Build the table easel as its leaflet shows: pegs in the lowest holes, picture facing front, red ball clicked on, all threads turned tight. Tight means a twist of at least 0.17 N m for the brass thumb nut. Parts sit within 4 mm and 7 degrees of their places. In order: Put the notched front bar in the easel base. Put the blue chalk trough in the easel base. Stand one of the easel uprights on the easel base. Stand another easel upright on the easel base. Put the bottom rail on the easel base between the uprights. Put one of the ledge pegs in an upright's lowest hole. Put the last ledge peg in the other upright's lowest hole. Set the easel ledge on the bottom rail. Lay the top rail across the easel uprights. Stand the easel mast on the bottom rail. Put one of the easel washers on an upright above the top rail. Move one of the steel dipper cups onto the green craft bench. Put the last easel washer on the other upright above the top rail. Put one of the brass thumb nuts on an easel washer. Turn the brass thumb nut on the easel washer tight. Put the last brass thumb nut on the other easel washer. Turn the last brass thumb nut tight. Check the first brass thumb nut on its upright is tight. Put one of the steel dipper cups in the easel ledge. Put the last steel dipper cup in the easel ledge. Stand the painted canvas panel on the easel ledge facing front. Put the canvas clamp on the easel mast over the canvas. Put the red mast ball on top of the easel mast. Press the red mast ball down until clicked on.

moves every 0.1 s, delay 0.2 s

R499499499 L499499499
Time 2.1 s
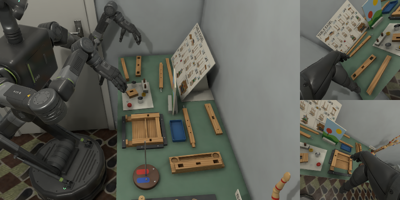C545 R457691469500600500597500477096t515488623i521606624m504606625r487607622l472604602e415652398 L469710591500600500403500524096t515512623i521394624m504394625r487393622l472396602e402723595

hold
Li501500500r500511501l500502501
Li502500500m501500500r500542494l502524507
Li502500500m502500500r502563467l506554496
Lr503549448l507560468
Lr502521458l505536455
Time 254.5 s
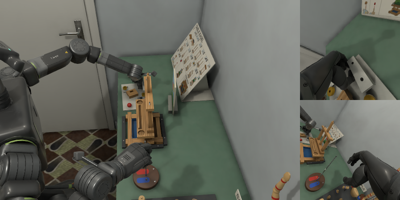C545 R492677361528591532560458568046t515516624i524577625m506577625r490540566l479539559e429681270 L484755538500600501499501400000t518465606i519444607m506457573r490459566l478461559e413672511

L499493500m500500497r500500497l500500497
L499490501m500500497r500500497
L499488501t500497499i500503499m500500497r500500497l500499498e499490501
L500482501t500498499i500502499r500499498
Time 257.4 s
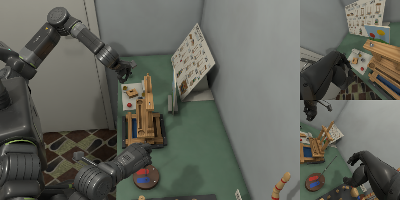C545 R492677361528591532560458568046t515516624i524577625m506577625r490540566l479539559e429681270 L470691476498600496463496407000t518465606i519444608m507456565r490458558l478459553e404632508

L497478451499509500500r500501502l501501502
L504481452499509499500m500500502
L517485455500507499500
L529490460500506499500e525494462
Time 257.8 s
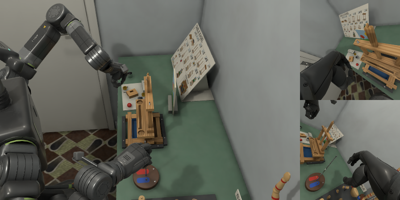C545 R492677361528591532560458568046t515516624i524577625m506577625r490540566l479539559e429681270 L468682457498600496452495412000t518465607i518444608m507456566r490458559l479459554e408625499

L540496469501504499500
L547500477
L550503482502501498500
L548505485i501504498
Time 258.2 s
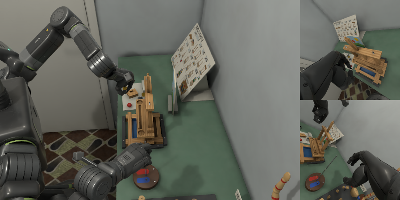C545 R492677361528591532560458568046t515516624i524577625m506577625r490540566l479539559e429681270 L478677441499600497445496417000t518465607i518444608m507456567r490459560l479460555e417622485

L538511489t500496498r500500499l500500499
L525515495501500498500i501505497m500500499e517521485
L511512499t500495498m500500498r500499498l500499498e510516495
L503505501t500496498i500504497e505509499
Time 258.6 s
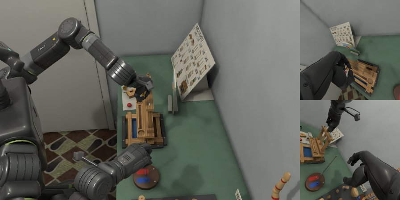C545 R492677361528591532560458568046t515516624i524577625m506577625r490540566l479539559e429681270 L496680434500600498444498417000t518465607i519444608m507456567r490459560l479460554e427628472

Lt500497499i500503498l501500500
Lm500500501r500500501
Lm500500502r500501502l500500502
hold
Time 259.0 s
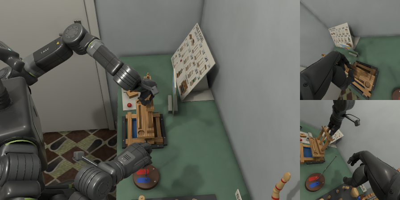C545 R492677361528591532560458568046t515516624i524577625m506577625r490540566l479539559e429680270 L499683433501600499444500417000t517465607i519444608m507456566r490458558l478459553e429632471

hold
hold
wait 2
L500502502499500500500
L500504503498499500500e503508503
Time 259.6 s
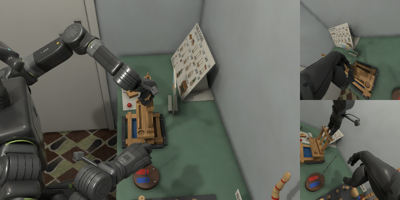C545 R492677361528591532560458568046t515516624i524577625m506577625r490540566l479539559e429681270 L499683433501600499444500417000t517465607i519444608m507456567r490459560l478459555e429632471

L500506503e505512503
L500505502e505512502
L499505501
L499504501
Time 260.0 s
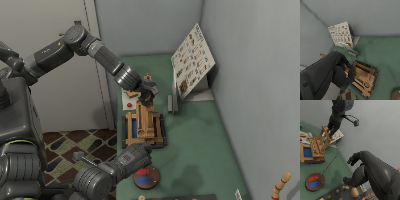C545 R492677361528591532560458568046t515516624i524577625m506577625r490540566l479539559e429681270 L499685434501600498445499417000t517465607i519444608m507456567r490459560l478459555e430634472

L499505501
L499505501
hold
hold
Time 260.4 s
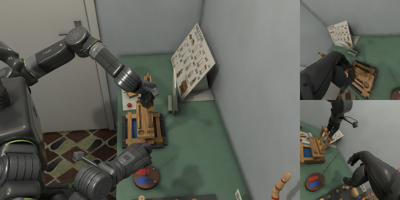C545 R492677361528591532560458568046t515516624i524577625m506577625r490540566l479539559e429681270 L499687434501600498444499417000t517465607i519444608m507456567r490459560l478459555e431637473

hold
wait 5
Lt500498499i500501500
Lt500500499i500501500
Lt500501500i500499500
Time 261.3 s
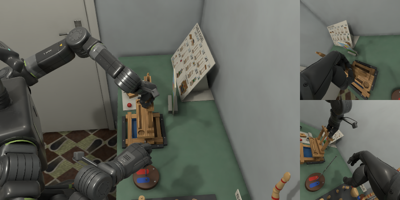C545 R492677361528591532560458568046t515516624i524577625m506577625r490540566l479539559e429681270 L499687434501600498444499417000t517465607i519444608m507456567r490459560l478459555e431637473

Lt500502500i500498499
Lt500503501i500497500
Lt500507501i499492500m500500502r500500502l500500502
Lt500505501i499492500l501502503
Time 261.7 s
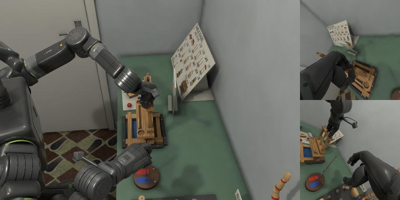C545 R492677361528591532560458568046t515516624i524577625m506577625r490540566l479539559e429681270 L499687434501600498444499417002t517467607i519443608m507456567r490459560l478459555e431637473

Lt500503499m500501505r500500502
Lt500500499m500501505r500500502l501501503
Lr500500502
Lr500500502
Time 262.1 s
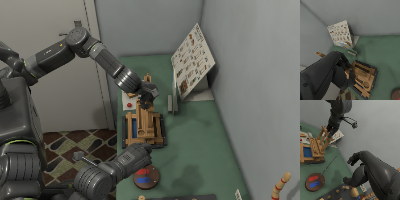C545 R492677361528591532560458568046t515516624i524577625m506577625r490540566l479539559e429681270 L499687434501600498444499417011t517472607i518435608m507457571r490459563l479461558e431637473

Lr500500502
L499494501
L499485502r500501501
L499476502
L498474501
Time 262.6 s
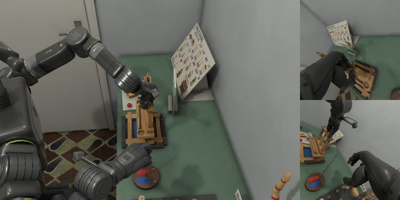C545 R492677361528591532560458568046t515516624i524577625m506577625r490540566l479539559e429681270 L499687434501600498444499417011t517472607i518434608m507457574r490459565l479461559e431637473

L498478501
L499488501
hold
hold
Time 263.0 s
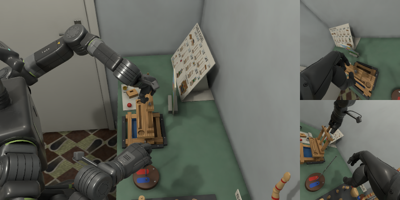C545 R492677361528591532560458568046t515516624i524577625m506577625r490540566l479539559e429681270 L499678434501600498444499417011t517472607i518434608m507457574r490460566l479461559e430633472

hold
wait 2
Lt500503504i499496506m499500505
Lt501513513i500484515m499498521
Lt500526517i502470516m498477542
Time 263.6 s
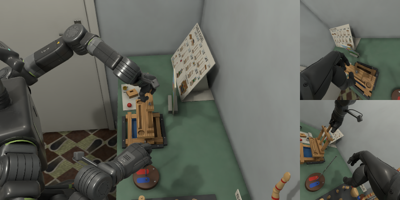C545 R492677361528591532560458568046t515516624i524577625m506577625r490540566l479539559e429681270 L499677435501600498444499417011t517472607i518434608m507457574r490460566l479461559e430633472

Lt499531512i504469508m500445543
Lt499525503i505482501m501447526
Lt498513499i505494500m502464508
Lt498507498i503496500m501483500
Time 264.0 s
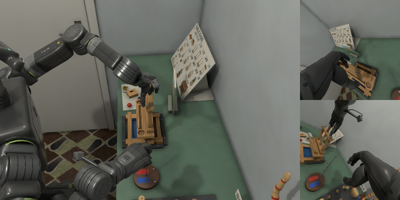C545 R492677361528591532560458568046t515516624i524577625m506577625r490540566l479539559e429681270 L499677434501600498444499417077t517502625i520400625m505420624r490460566l479461559e430633472

hold
hold
L488493494500502501500t500491502i500507501m500506500
L475487487500505501500t500487502i500512501m500512500
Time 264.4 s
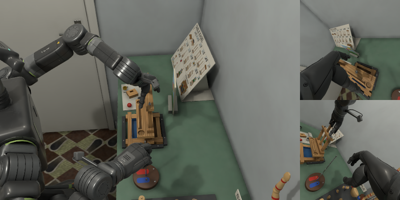C545 R492677361528591532560458568046t515516624i524577625m506577625r490540566l479539559e429681270 L499677434501600498444499417096t515512623i523396625m506394625r490460566l479461559e430633472

L464481481500508502500t500485501m500512500e487477502
L457480479500509502500t500489500m500511500e482470502
L452480482499511503500t500491500i500506499m500512500e479471507
L451484491499512503500t500489500i500509500m500512500e475473514
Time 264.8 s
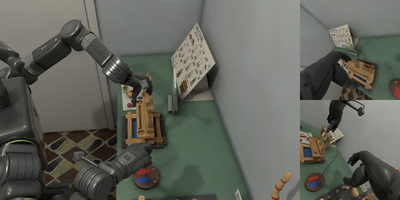C545 R492677361528591532560458568046t515516624i524577625m506577625r490540566l479539559e429681270 L490673429499600498438498421075t515497625i523408626m506406625r490460566l479461559e427629473

L456493512499513503500t500489500i500509500m500512500e472482529
L462502530499514502500t500491500i500510500m500505500e471494543
L471511544499513502500t500498500i500509500m500505500
L478515550499512501500t500498500i500505500m500504500
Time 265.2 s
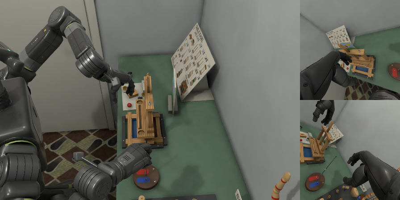C545 R492677361528591532560458568046t515516624i524577625m506577625r490540566l479539559e429681270 L472668428496600498426495432050t515485625i523418626m506421626r490460566l479461559e417618479

L483517552500510501500t500499499i500502499m500503499
L484518551500510500500t500493499i500504499m500504499r500500498l500500498
L484518551500510500500t500499500i500502500m500501500r500500501l500500501
L483518551500510500500t500496500i500503500m500502500r500500499l500500499
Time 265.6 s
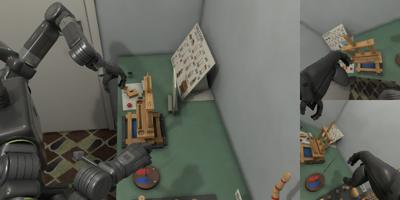C545 R492677361528591532560458568046t515516624i524577625m506577625r490540566l479539559e429681270 L463674447495600497417494445041t515482624i523425625m506425625r490460566l479461559e406624500

L483517551500510500500t500502500i500499500m500499500r500500501l500500501
L483517551500510500500m500499500
L484517552500510500500
L484517551500510500500
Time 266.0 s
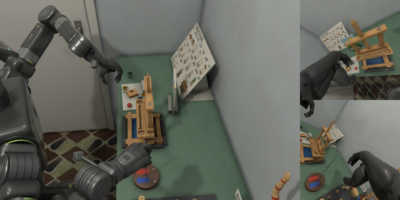C545 R492677361528591532560458568046t515516624i524577625m506577625r490540566l479539559e429681270 L457681466495600498410494457037t515479624i523427625m506427625r490460565l478461559e390635518

L484518551500510500500
L485520550500510500500
L490524549500509500500
L495529547500508500500
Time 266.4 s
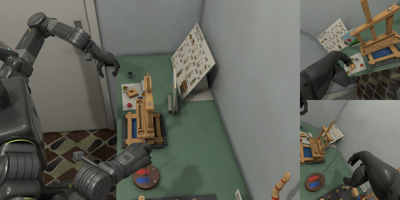C545 R492677361528591532560458568046t515516624i524577625m506577625r490540566l479539559e429681270 L450688486495600498405494470040t515481624i523426625m506426625r490460566l478461560e371648528

L500534543500507499500
L505538539500506499500e482515500
L510541535501504499500e492511501
L514543532501502498500e501510500
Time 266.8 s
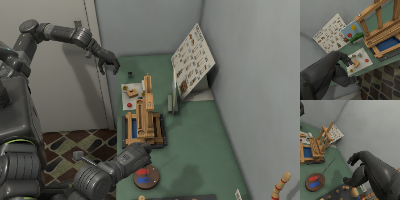C545 R491677361528591532560458568046t515516624i524577625m506577625r490540566l479539559e429681270 L449700504495600498402495480040t515481624i523426625m506426625r490460566l478461560e356658531

L516545530500502498500
L517544529500502498500
L516545529501502498500
L516544529501502498500
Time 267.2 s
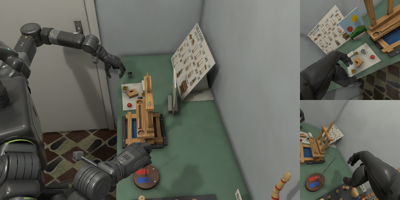C545 R491677361528591532560458568046t515516624i524577625m506577625r490540566l479539559e429681270 L454717516497600499401496484040t515481624i523426625m506426625r490460566l478461560e355662531

L516544528501502498500
L515543525500501498500
L510538517500501498500e515509499
L505531509
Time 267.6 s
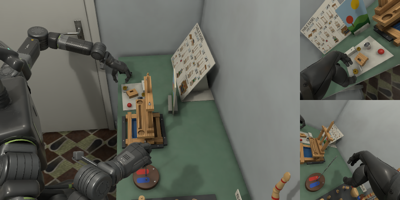C545 R491677361528591532560458568046t515516624i524577625m506577625r490540566l479539559e429681270 L460735527498600500401498487040t515481624i523426625m506426625r490460566l478461560e360667531

L502518503
hold
hold
hold
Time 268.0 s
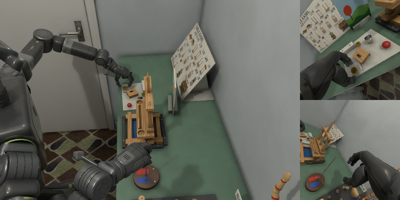C545 R492677361528591532560458568046t515516624i524577625m506577625r490540566l479539559e428681270 L462746531500600499401500487040t515481624i523426625m506426625r490460566l478461560e365671531

hold
hold
L501499500
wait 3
L501506499
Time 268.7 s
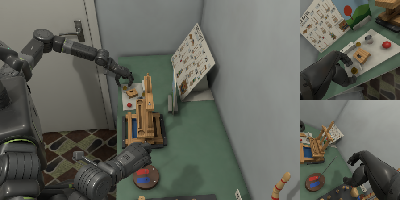C545 R491677361528591532560458568046t515516624i524577625m506577625r490540566l479539559e428681270 L462745531500600500401500487040t515481624i523426625m506426625r490460566l478461560e365671531

L501511499
L501513499
L501509500
L500505500
hold
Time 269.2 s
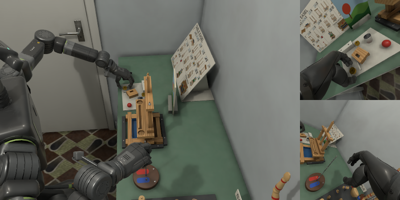C545 R491677361528591532560458568046t515516624i524577625m506577625r490540566l479539559e428681270 L463749531500600500401500487040t515481624i523426625m506426625r490460566l478461560e366672530

hold
Lt500497500i500502500m500502500
Lt500495500i500505500m500504500
Lm500504500
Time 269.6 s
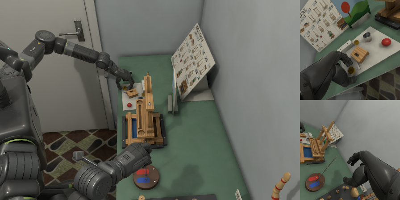C545 R491677361528591532560458568046t515516624i524577625m506577625r490540566l479539559e428681270 L463750531500600500401500487040t515481624i523426625m506426625r490460566l478461560e366672530

Lt500496500i500505500m500504500
Lt500497500i500505500m500504500
Lt500497500i500505500m500499500
Lt500496500i500505500m500499500
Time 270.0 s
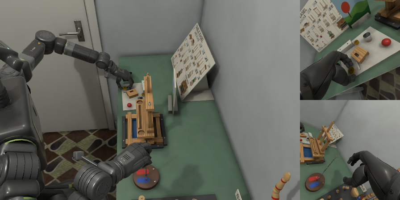C545 R492677361528591532560458568046t515516624i524577625m506577625r490540566l479539559e428681270 L463750531500600500401500487029t515475624i523432625m506430625r490460566l478461560e366672530

Lt500496500i500505500
Lt500496500i500505500
Lt500498500i500501500m500501500
Lt501493498i500503498m500504499r500500498l501500499
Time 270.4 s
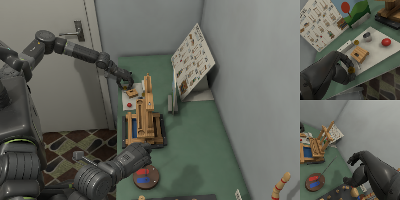C545 R491677361528591532560458568046t515516624i524577625m506577625r490540566l479539559e428681270 L463750531500600500401500487024t515472624i523437626m506430625r490460566l478461560e366672530

Lt501487496i499505497m500506498r500500497l501500497
L500499500t501489497i499506498r500500497
L500493500t501494498m500503499r500500497l501500497
L500485500t502495499i499507498r500500497
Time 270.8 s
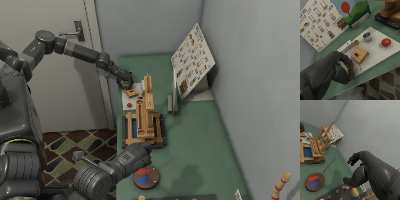C545 R492677361528591532560458568046t515516624i524577625m506577625r490540566l479539559e428681270 L463750531500600500401500487018t515468623i524437625m506433624r490460564l479461558e366672530

L500475500m500501500r500500497l501500498
L500471500r500500497l500500498
L501478500t502493498l500500498
Lt502495499i499505499m500501500r500499497l500499498
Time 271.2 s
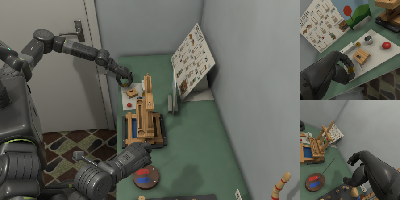C545 R492677361528591532560458568046t515516624i524577625m506577625r490540566l479539559e428681270 L463744531500600500401500487018t515469624i524438625m506434624r490460560l479461555e365671531

Lt502496499r500499498
L500500500t502494499i499506499l500499499
Lt502493498m500502499r499499499l500499499
hold
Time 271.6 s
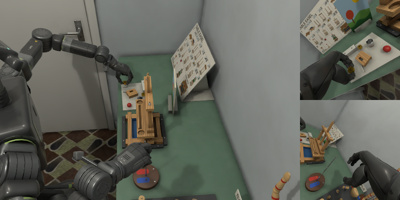C545 R492677361528591532560458568046t515516624i524577625m506577625r490540566l479539559e428681270 L463740531500600500401500487018t515469624i524438625m506434624r491459558l479460552e364670531

L500497500500499500500t502492498i499507498m500502500r500499499l500499499
L501486497500495501500r500498499
L503472494500490502500
L505459491500485502500e505484500
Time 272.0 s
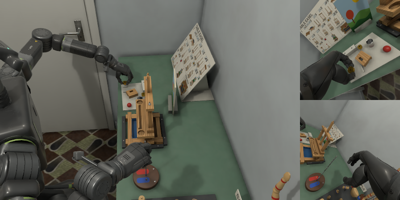C545 R491677361528591532560458568046t515516624i524577625m506577625r490540566l479539559e428681270 L463740530500600499401500486017t516469624i524438626m506435624r490458557l478459551e364669531

L506453490500482503500e509480499
L506449489500481503500t501491498i498508498m500503499
L506448489499481503500t502489498
L505450490499481503500t502488497i498509497m500504499
